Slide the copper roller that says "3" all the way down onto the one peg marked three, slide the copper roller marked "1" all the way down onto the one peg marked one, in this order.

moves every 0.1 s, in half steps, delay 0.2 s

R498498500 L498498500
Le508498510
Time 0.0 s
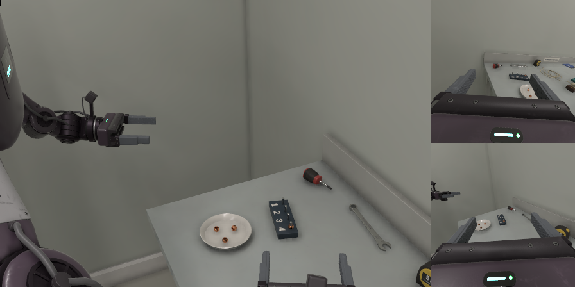C531 R526650399510507599599499490110e455588322 L448662533600507498499491400110e335592525

Le520494526
L498500500e528492534
Le530492532
Le530492530
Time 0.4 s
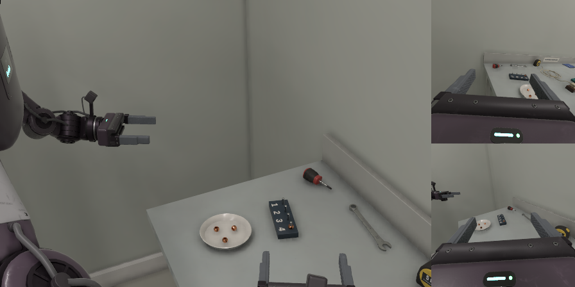C531 R526650399510507599599500490110e455588322 L448662532600507498499491400110e337591527

Le532494528
Le532494526
Le532496524
Le532496522
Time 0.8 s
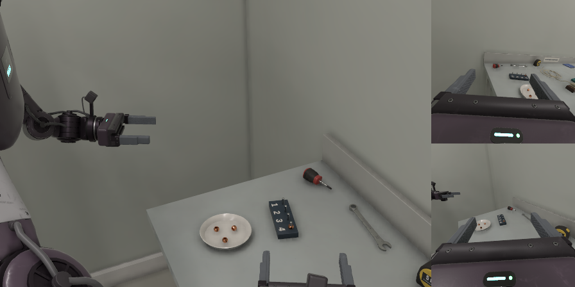C531 R527650399510507599599500490110e455588322 L448662533600507498499491400110e343589534

Le532496520
Le530498518
Le530498516
Le530498514
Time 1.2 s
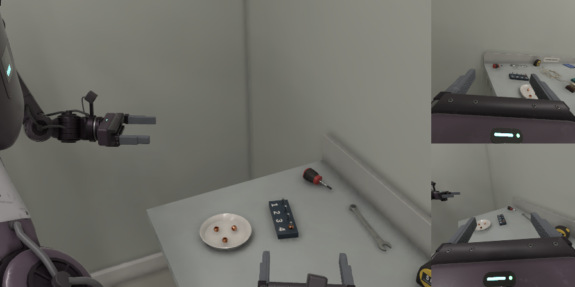C531 R526650399510507599599500490110e455588322 L448662533600507498499491400110e350588540

Le528498512
Le528500512
Le530500512
Le528500510
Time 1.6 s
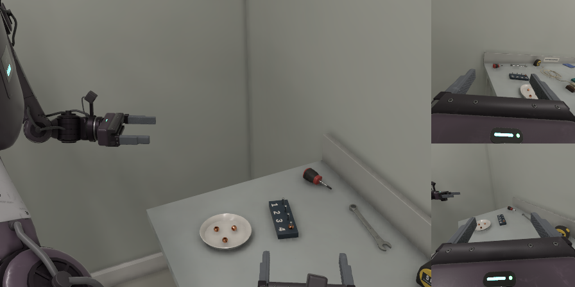C531 R526650399510507599599500490110e455588322 L448662533600507498499491400110e357587543

Le528500508
Le530500508
Le530500508
L502500496500500500460e526504504
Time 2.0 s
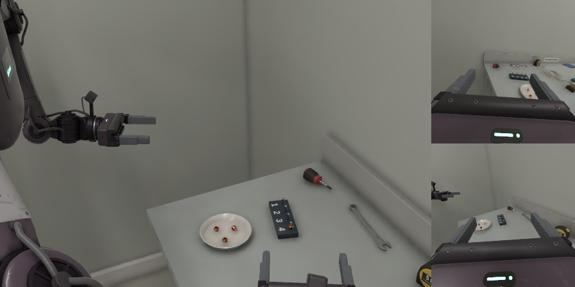C531 R527650399510507599599500490110e455588322 L448662533600507498499491400110e363587545

L512506484496498500460e516510498
L524516470488496502460
L539524453468488506460
L547528443450480509460
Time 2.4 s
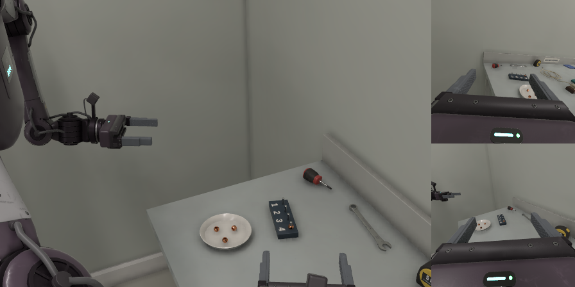C531 R526650399510507599599500490110e455588322 L450664531600508499500488401100e368588546

L545530441438474511460
L543526445432470511460
L539522449430466509462
L535520454428464505500
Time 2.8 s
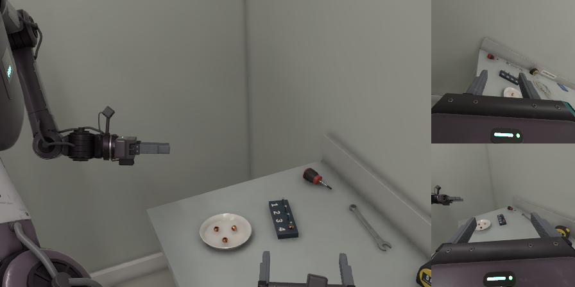C531 R527650399510507599599500490110e455588322 L461670518598516511518451415054e371595542

L531520458430462501500
L531518460432460499500
L531516460430458497500e519540460
L529518462432456495500e519540456
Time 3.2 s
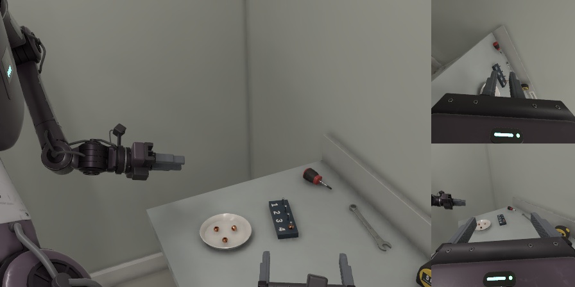C531 R527650399510507599599500490110e455588322 L469675508592529526538416461023e373604535

L528518466434454491500e517542448
L526518468436452489500
L526518470436450487500
L524520472438448487500
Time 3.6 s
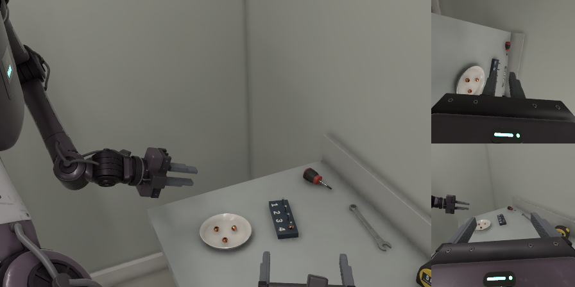C531 R527650399510507599599500490110e455588322 L476679500583541538536409522023e376613525

L524518474440446485500
L524520474442446483500
L524522474444444481500
L524524476446442479500e531520422
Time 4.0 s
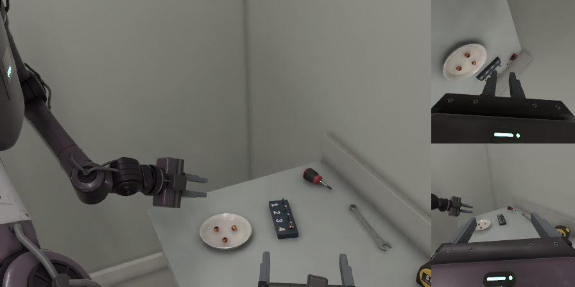C531 R527650399510507599599500490110e455588322 L482684493571553547506430571023e379621510

L524526478448442477500
L524528480452440477500
L524534482454440477500
L526540486458444477500
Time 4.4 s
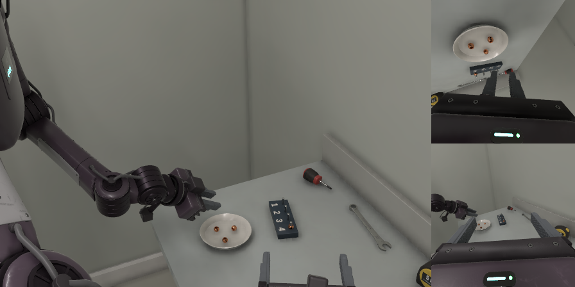C531 R527650399510507599599500490110e455588322 L489690488558563552461465585023e385626493

L526544492466454482500
L522544498476468488500
L516536504488484494500
L508524506
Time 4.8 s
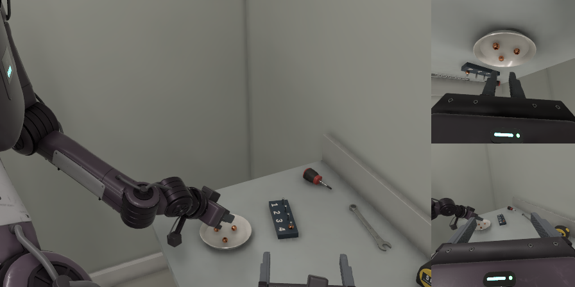C531 R527650399510507599599500490110e455588322 L495699485547570553427497568023e394626476

L502510504
hold
L496498502
hold
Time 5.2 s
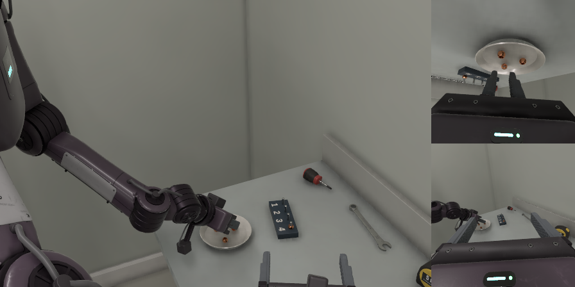C531 R527650399510507599599500490110e454588321 L497704486546571553424500565023e399624473

hold
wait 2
L496496504
hold
hold
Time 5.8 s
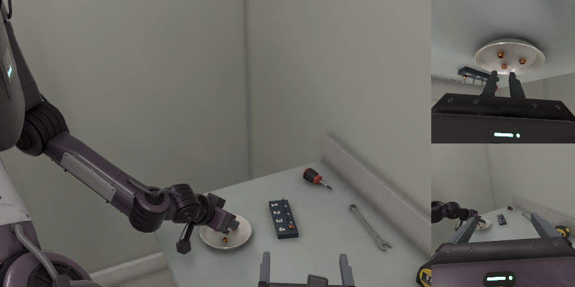C531 R527650399510507599599500490110e454588321 L497704486546571553424500565023e399624473

hold
hold
Le510500512
Le512500522
Le512500522
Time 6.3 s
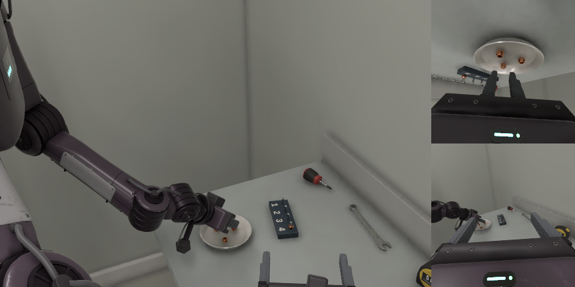C531 R527650399510507599599500490110e455588321 L496704487546571553424500565023e399625473

L500502504
L502508506500498500500
L504514508
L508518508500498500500
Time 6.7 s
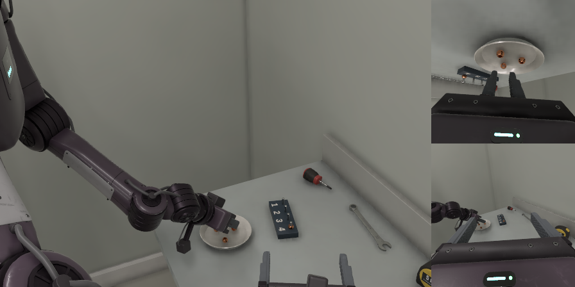C531 R527650399510507599599500490110e455588321 L497704487546571553424500565023e400625478

L506518508
L502514508
L500510506
L500506504
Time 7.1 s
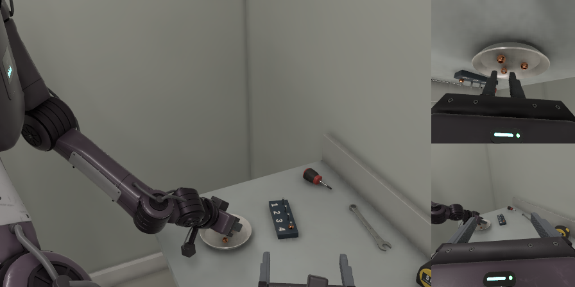C531 R527650399510507599599500490110e454588321 L498708488545571554423499564023e404623476

L498502502
hold
hold
L498498502498500500476
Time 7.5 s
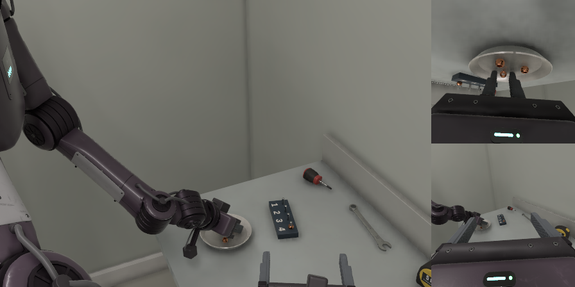C531 R527650399510507599599500490110e454588321 L499710489545571554423499564023e405623476

hold
hold
hold
hold
hold
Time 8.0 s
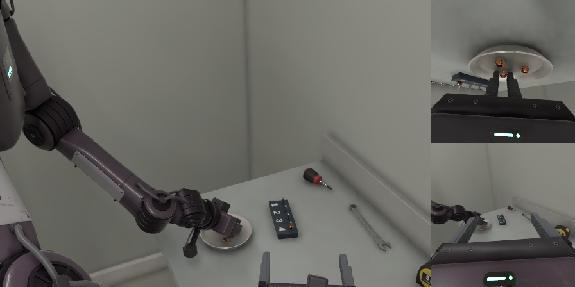C531 R527650399510507599599500490110e454588321 L499710489545572554423500564013e405623476

L498490500502502500500
L502474500504506502500
L508462502510518510500
L518458504522540524500
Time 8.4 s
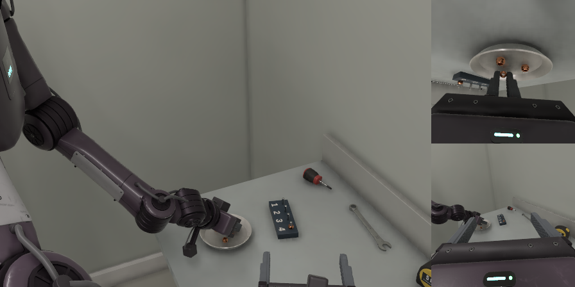C531 R527650399510507599599500490110e454588321 L499709489545571554424499565012e405623476

L526464502530558532500e509498552
L526474502533564536500
L524480504537566537500
L524484502537566537500
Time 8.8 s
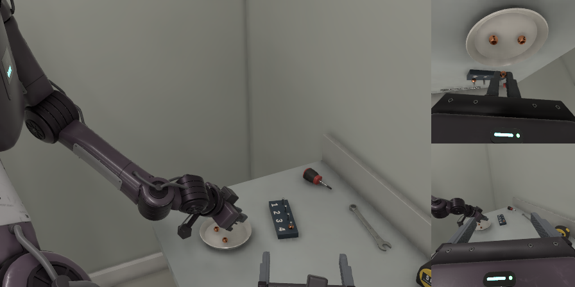C531 R527650399510507599599500490110e454588321 L504701489549571551453473584012e403624484

R496498500 L522488500540566535500
L522490500540566535500
L522492502540566533500
L522494502542566533500
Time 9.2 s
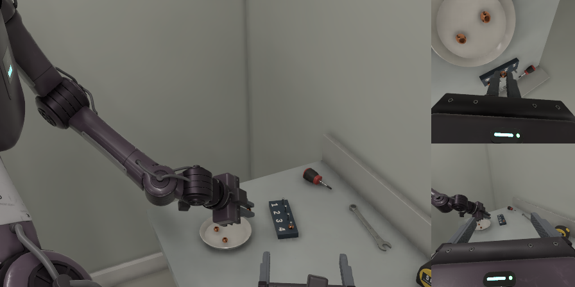C531 R527650399510507599599500490110e454588321 L510698489554571546509441580012e407621495

L520494502542566531500
L520496502542566529500
L520498502544566529500
L520498504546566529500
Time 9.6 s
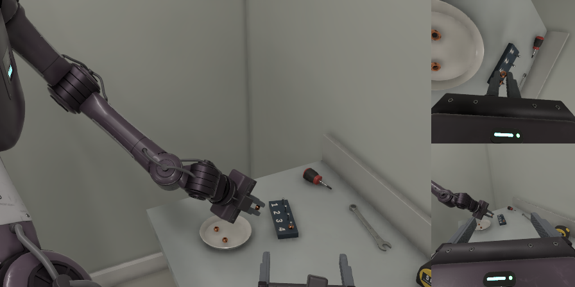C531 R527650399510507599599500490110e454588321 L515697489558570540558429540012e412617504

L520498504544566527500
L520500504544566525500
L522500504546566525500
L522500506548566523500
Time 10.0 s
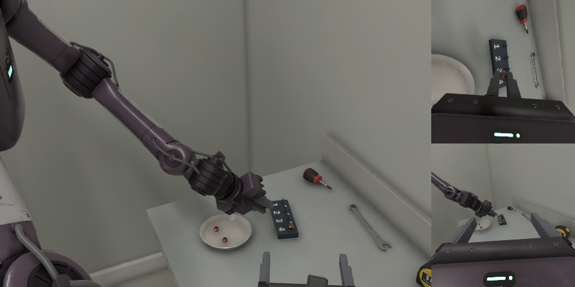C531 R527650399510507599599500490110e454588321 L519697490562570535577438487012e418611510

L522502506548566521500
L524504504548564521500
L524504504544558517500
L522506506536548513500
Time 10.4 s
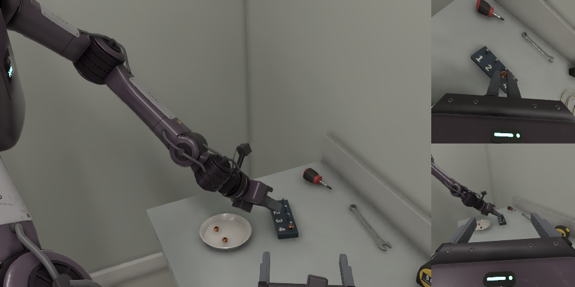C531 R527650399510507599599500490110e454588321 L525698491566570527560472425012e426604513

L518510506526536510500
L514510504516520506500
L508510502508510502500
L502504500
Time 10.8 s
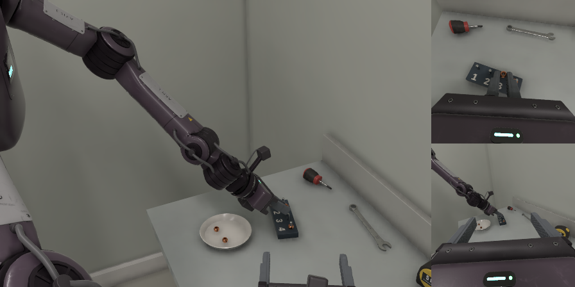C531 R527650399510507599599500490110e454588321 L531700492568570522533498406012e433599509

hold
hold
hold
hold
L498504502
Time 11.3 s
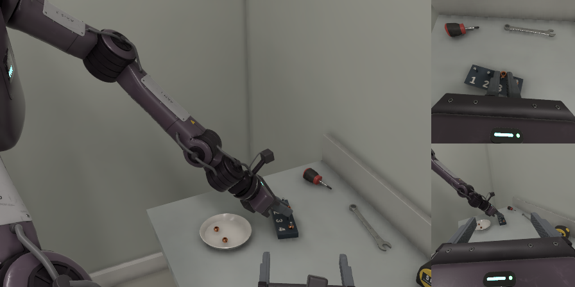C531 R526650399510507599599500490110e454588321 L532702492568570522530501405012e434600506

L498508502
L496508500
L496506500
L496506502
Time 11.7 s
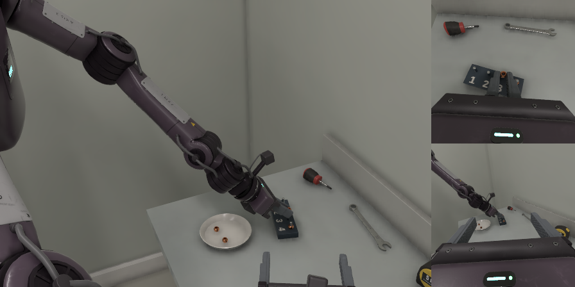C531 R527650399510507599599500490110e454588321 L532703492568570522531500405012e434601505

L496506502
L498508500
L498510502
L496508500
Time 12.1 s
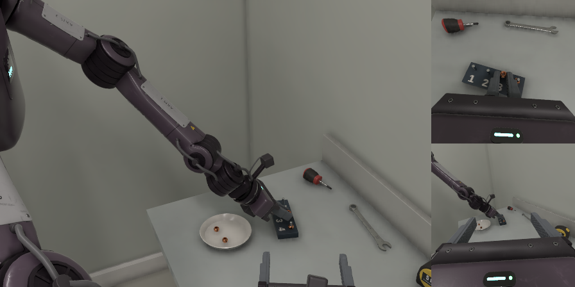C531 R526650399510507599599500490110e454588321 L532705492568570522530500405012e434602502

L496506500
hold
hold
hold
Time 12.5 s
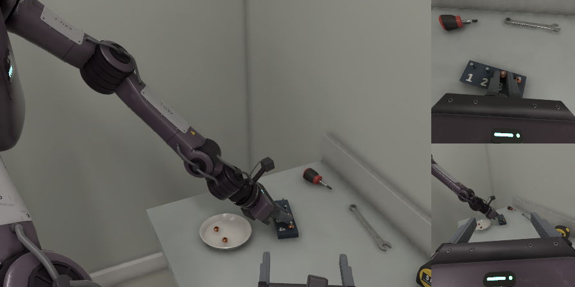C531 R527650399510507599599500490110e454588321 L532707492568570522531500405012e434603498

hold
hold
hold
hold
L496498502500500500511
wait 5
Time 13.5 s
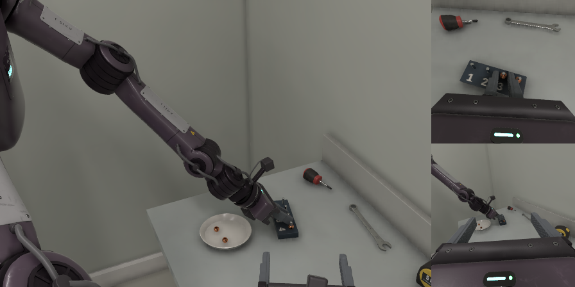C531 R526650399510507599599500490110e454588321 L532707492568570522531500405023e434603498

L492490500
L488476498
L476460496
L454452487500504500500e493466578
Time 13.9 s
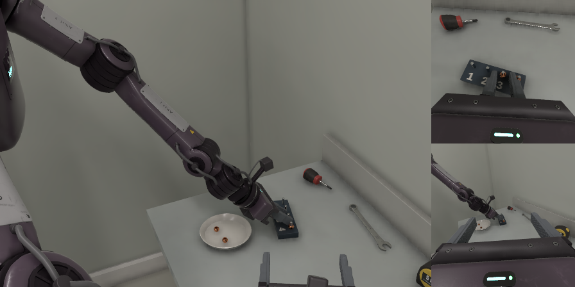C531 R527650399510507599599500490110e454588321 L531706492568570522531501405023e434603500

L436452483500510500500e485462580
L420464479498516500500e477466572
L410478475498522500500
L406490473500524500500
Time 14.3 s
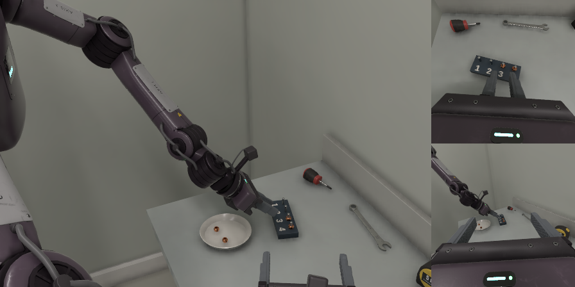C531 R527650399510507599599500490110e454588321 L520696489569570518526500403023e431596517

L410500473500524500500
L414510473500524500500
L422520475500522500500e474512516
L442532479500518500500e474526502
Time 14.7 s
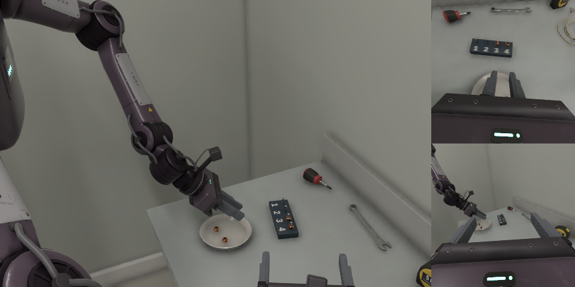C531 R526650399510507599599500490110e454588321 L500695483571571506508500400023e426590529

L466536486500510500500e482530490
L490528492e488526486
L500520498e492518488
Le498508494
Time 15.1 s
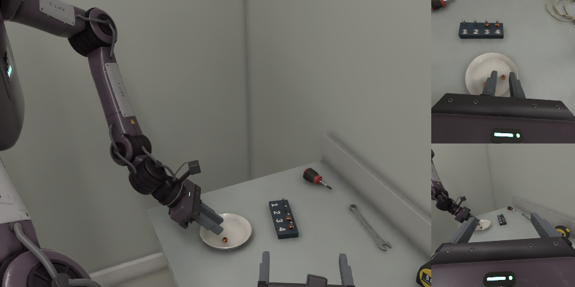C531 R526650399510507599599500490110e454588321 L490702478571571498497500400023e421594530

hold
hold
hold
L500504500500502500500
L504510500
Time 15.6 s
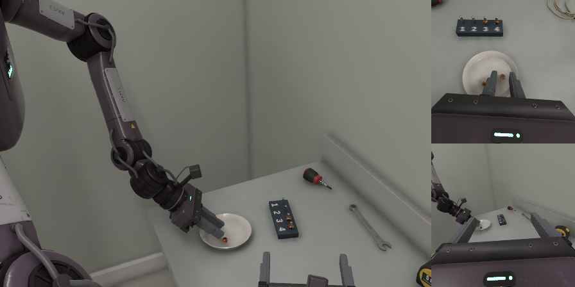C531 R527650399510507599599500490110e454588321 L491704478571571498497500400023e420597528

L508516500
L510518502
L508518502
L506516500
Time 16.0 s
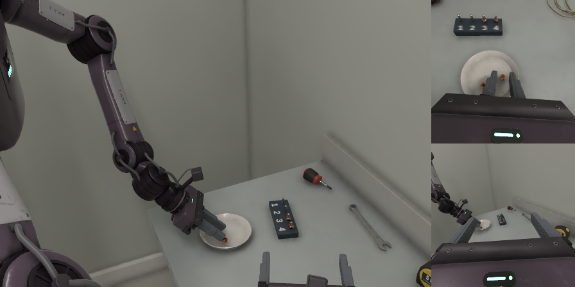C531 R527650399510507599599500490110e454588321 L492706478571571498496500400023e420598527

L502510500
L500506502
hold
hold
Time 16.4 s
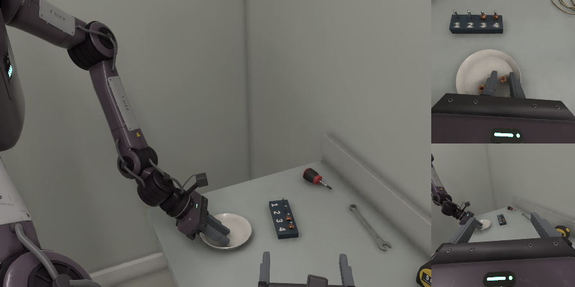C531 R527650399510507599599500490110e454588321 L494710478571571498497500400023e421600524

hold
hold
hold
L500500500
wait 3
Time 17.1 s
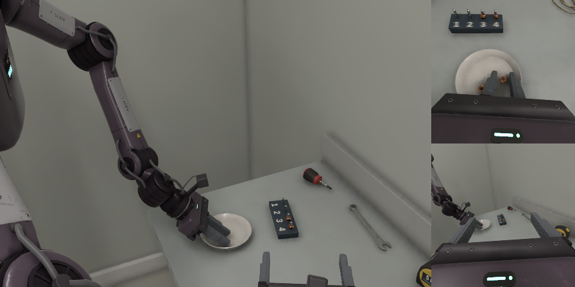C531 R527650399510507599599500490110e454588321 L494710478571571498496500400023e421601523

L496498502500500500476
hold
hold
hold
hold
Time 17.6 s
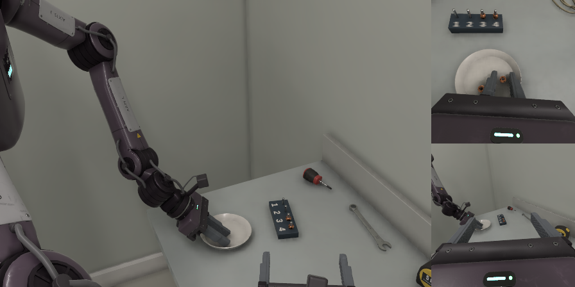C531 R527650399510507599599500490110e454588321 L494710478570571498496500400019e421600523

hold
L500490502
L502476504
L514460514500498500500
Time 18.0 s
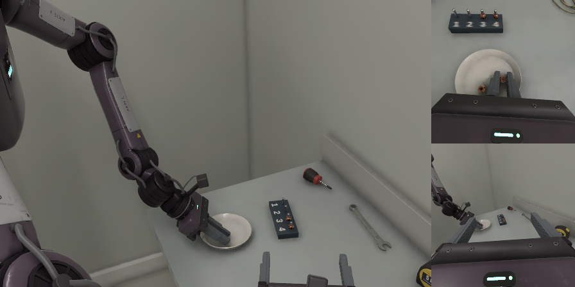C531 R527650399510507599599500490110e454588321 L494710478570571498496500400012e421600523

L534448528500496500500
L553450545498494498500
L565462557498492500500
L571474561500490500500
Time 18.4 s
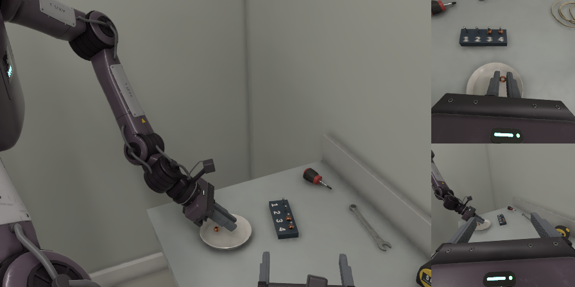C531 R526650399510507599599500490110e454588321 L500701483571571499499500400012e421596528

L575484563500490500500
L573494561500490500500
L573500559500490500500
L563506553500492500500
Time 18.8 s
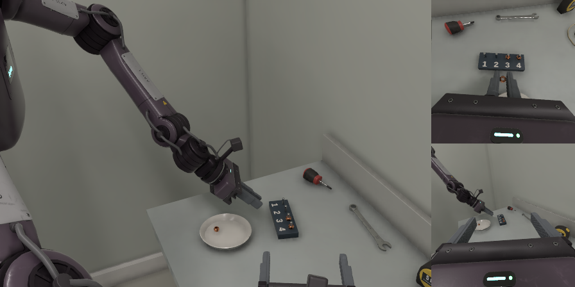C531 R527650399510507599599500490110e454588321 L517696496571571504506500400012e424592529

L547512543
L534514530500498498500
L520512520
L506506510500498500500
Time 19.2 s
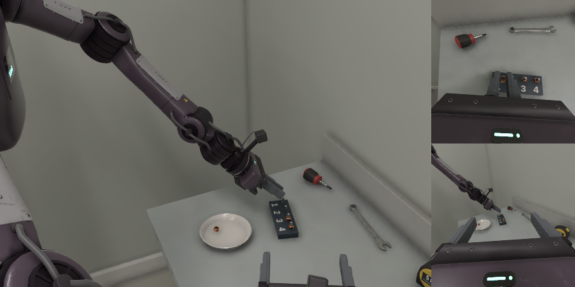C531 R527650399510507599599500490110e454588321 L530699507570571507510500401012e429594521

L500500504
hold
hold
hold
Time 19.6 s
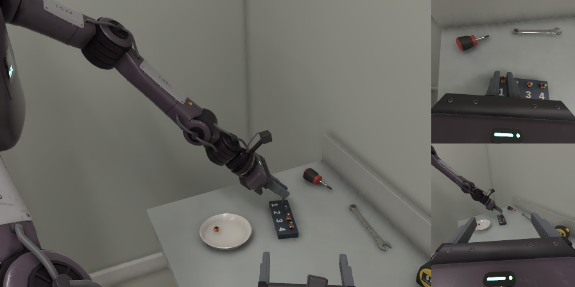C531 R527650399510507599599500490110e454588321 L532700509570571508512500401012e431597517

hold
L498500500
L496502500
L496504500
L496506502
L496506502
L496508502
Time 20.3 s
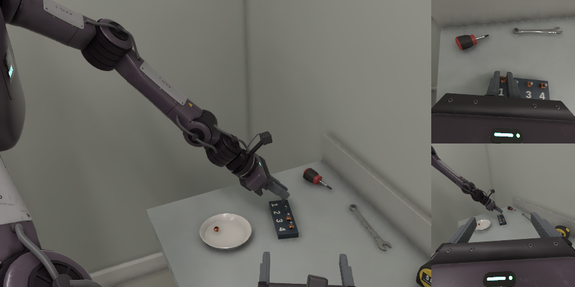C531 R527650399510507599599500490110e454588321 L532701508570571508511500401012e431597516

L496510498
L496512500
L498512502
L496512500
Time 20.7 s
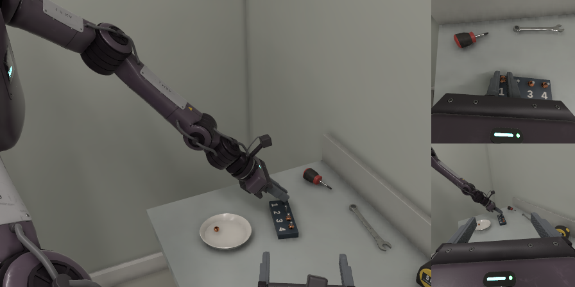C531 R526650399510507599599500490110e454588321 L532704508570571508511500401012e431599513

L496508502
L496504500
L496500500
L496498502
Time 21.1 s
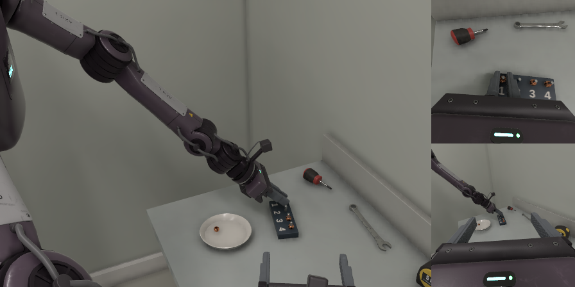C531 R527650399510507599599500490110e454588321 L532707508570571508511500401012e431601508

hold
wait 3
L494496500
hold
hold
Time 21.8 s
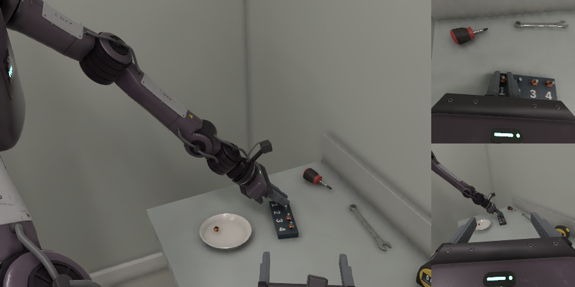C531 R527650399510507599599500490110e454588321 L532707508570571508512500401012e431602507

L496496500500500500511
hold
hold
hold
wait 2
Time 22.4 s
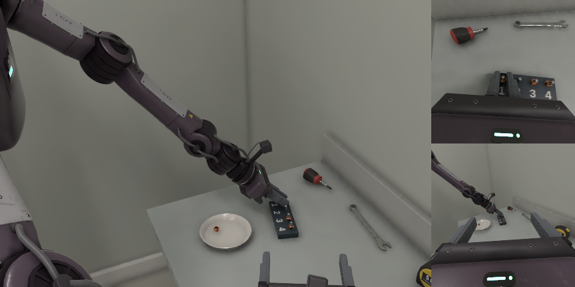C531 R527650399510507599599500490110e454588321 L532707508570571508512500401012e431602508

L496496502
L492484502
L484468500
L472448500
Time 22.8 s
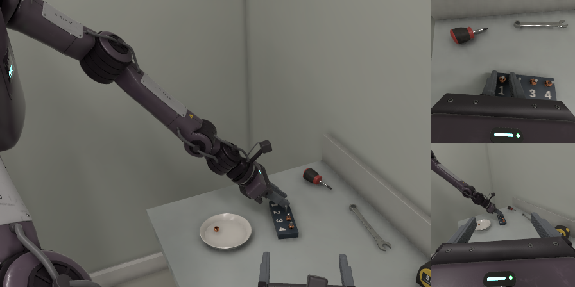C531 R527650399510507599599500490110e454588321 L532707508570571508512500401023e431602508

L460436497
L450428495e475446578
L442426493
L444434493
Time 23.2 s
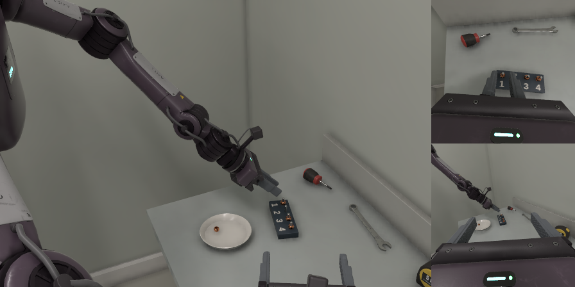C531 R527650399510507599599500490110e454588321 L527697508570571508512500401023e427593525

L452448495
L464464497
L476476498
L486488498
